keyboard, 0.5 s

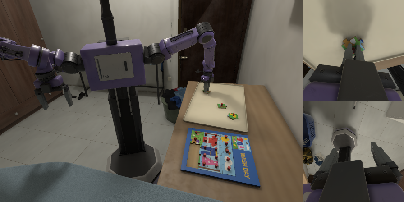R -435 354 629, 0 100 0, -99 0 -15, 94. L 391 617 1192, 1 100 0, -81 0 -58, 11. Base. Camera 649, -3 50 86, 100 7 0

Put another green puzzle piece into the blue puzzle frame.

L> a31 r39 s82 q12 x11
